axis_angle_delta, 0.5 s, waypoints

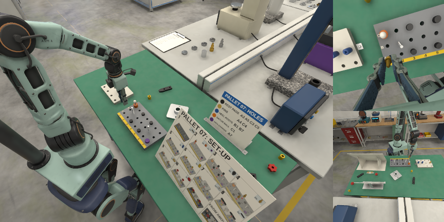R 358 13 977, 1 1 -100, -41 -91 -2, 17. Base. Camera -94 -503 1655, 56 31 -77, 47 -88 -2

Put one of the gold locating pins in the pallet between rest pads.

position: -6.2 -9.2 -3.0; rotation: -0.83 0.55 0.10 0.6; gripper: 0.0
